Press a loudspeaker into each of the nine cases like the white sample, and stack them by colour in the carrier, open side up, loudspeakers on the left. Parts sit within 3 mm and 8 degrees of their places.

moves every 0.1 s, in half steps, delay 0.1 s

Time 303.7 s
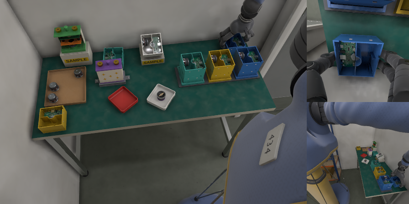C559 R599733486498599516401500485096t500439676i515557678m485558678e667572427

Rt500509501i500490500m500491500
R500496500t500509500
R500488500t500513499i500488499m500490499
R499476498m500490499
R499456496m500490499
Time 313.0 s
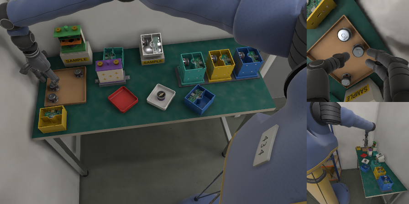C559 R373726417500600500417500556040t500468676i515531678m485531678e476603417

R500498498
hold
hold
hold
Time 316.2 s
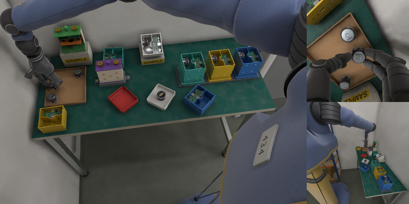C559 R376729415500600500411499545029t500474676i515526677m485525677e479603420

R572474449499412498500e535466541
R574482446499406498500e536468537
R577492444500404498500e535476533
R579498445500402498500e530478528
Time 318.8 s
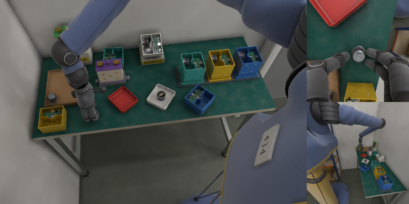C559 R426734382498600501513501401042t500467676i515531677m485532677e500590440

R505478489509522533500e547500528
R504488484508526543500i500501500
R502494484507526549500
R504500484504526552500
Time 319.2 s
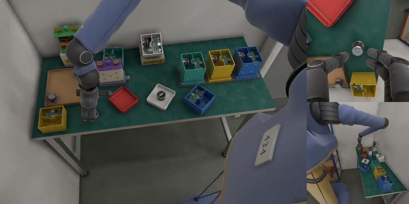C559 R426729380476597508498507400046t500465676i515533678m485533678e509590445

R506500485502526552500e571546521
R507500487502522546500e565542519
R505498489500516537500e562544515
R502500490499512531500e565554511
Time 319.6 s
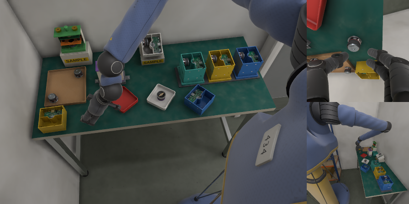C559 R425729377447583517478505403047t500465676i515534678m485533678e521599449

R502500492499510531500e562558506
R502500492499510529500e551558500
R503500495497508528500e536552494
R501502494497508528500e523554489
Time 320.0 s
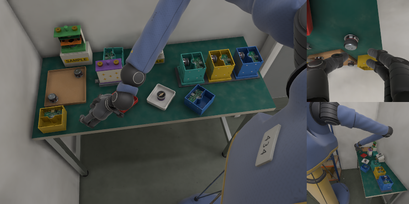C559 R425729376433572521469499405047t500465676i515534678m485533678e532610450

R501502494497508528500e514560483
R502502492499508529500e514576475
R500500492498508533500e516584469
R502502492498508533500e508582465
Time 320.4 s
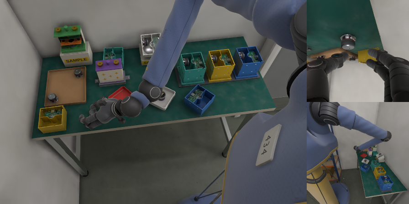C559 R425729375423559524464490407047t500465676i515534678m485533678e536622447

R501502496500506527500e507566469
R501500494499504520500
hold
hold
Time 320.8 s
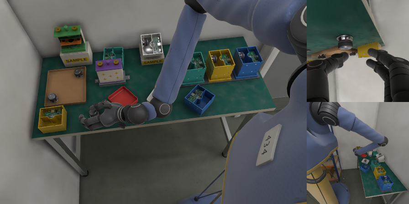C559 R425729374415546526462481409047t500465676i515534678m485533678e538635441

hold
R500498498501500502500
hold
hold
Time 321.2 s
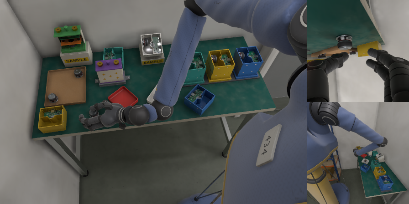C559 R424729374414544526462480409047t500465676i515534678m485533678e538636440

hold
hold
R501498496
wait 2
R500498498t500496500i500499500m500499500
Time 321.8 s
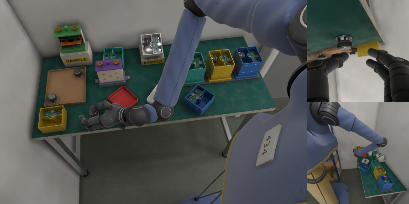C559 R424729374414544526462481409047t500465676i515534678m485533678e538637440

Rt500487501i500496501m500494500
Rt500487501i500490497
Rt500487500i500490497m500495500
Rt500487500i500490497
Rt500487500i500490497
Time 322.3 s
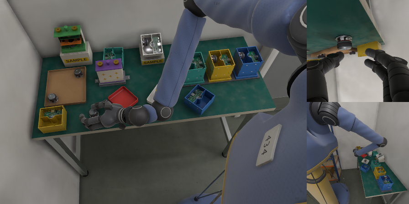C559 R424730374414544526462481409053t500451677i515526676m485528678e537637440

Rt500488499i500491497
Rt500493499i500491497
Ri500492498
Ri500493498
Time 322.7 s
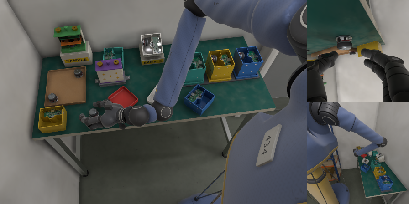C559 R424730374414544526462481409062t500437677i515515673m485527678e537637440

Ri500493498
Ri500493498
Ri500493498
Ri500493498
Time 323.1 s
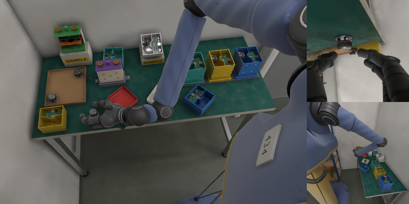C559 R424730374414544526462481409058t500436676i515506670m485527678e537637440

R503502497i500493498
R503510497i500494498
R503520497
R502524499
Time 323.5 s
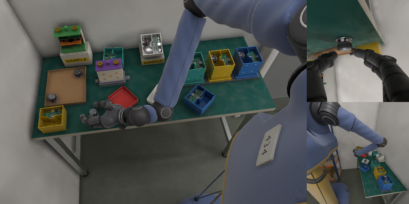C559 R424731374414544526462481409054t500436676i515498668m485527678e537637440

R502520499
R500512498
R500506498
hold
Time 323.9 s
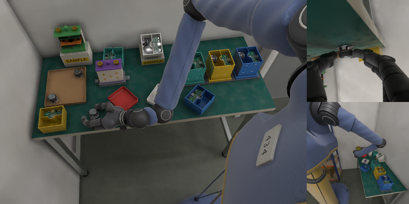C559 R424736374414544526462481409053t500436676i515496667m485527678e537640438

hold
hold
Rt500512500
hold
hold
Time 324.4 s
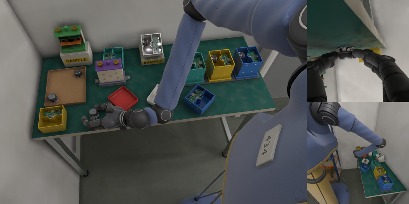C559 R424736374414544526462481409047t500442677i515496667m485527678e537640438

Rt500509500
Rt500511500i500497498
Rt500512500i500495497
Rt500512499i500492495
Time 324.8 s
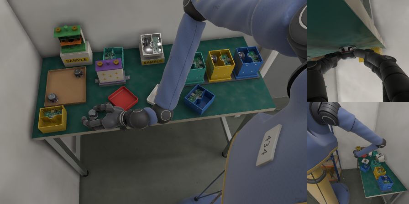C559 R424736374414544526462481409043t500448677i515500669m485527678e537640438

hold
Rt500509499
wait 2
R503488497
R505480497
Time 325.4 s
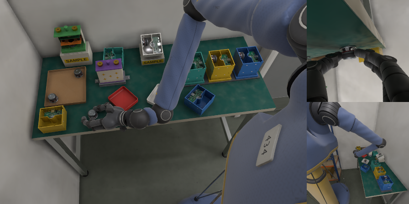C559 R424736374414544526462481409042t500450677i515501669m485527678e537640438

R516468500497500497500
R532462503492500492500
R554456507485500486500
R572456507480498481500e572406562
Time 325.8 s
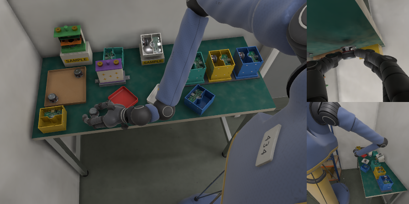C559 R428731375415547525462479410042t500450677i515501669m485527678e541635442

R586458510474496478500e587384566
R594462512473496475500e601378561
R600468513471498473500e607378552
R602470512470498472500e606384539
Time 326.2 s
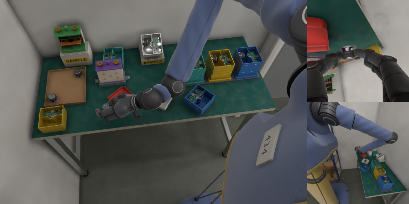C559 R444723377423562515459471414042t500450677i515501669m485527678e557615454

R602472512470498470500e602392528
R602474514470496470500e600398520
R602476514470498470500e598412511
R602478514470498468500
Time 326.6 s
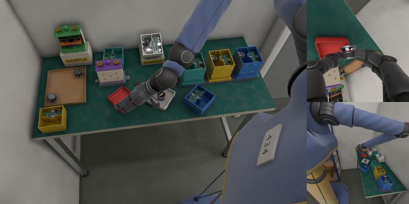C559 R466718380437577500453462420042t500450677i515501669m485527678e578594460

R602482514471498466500
R599484515470498468500
R602486514470500468500
R602488514471500466500
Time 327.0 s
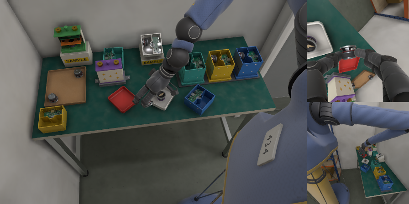C559 R487715383454587483445457428042t500450677i515501669m485527678e597581460

R602490514473498467500
R601492516473498467500
R601496516473500467500
R602498514473500467500
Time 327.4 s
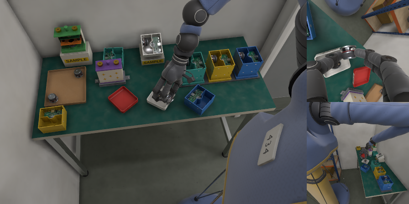C559 R509713386474590465436457436042t500450677i515501669m485527678e610573458

R602500514473498467500
R600502513475498467500
R587508512478500470500
R572516509481500475500
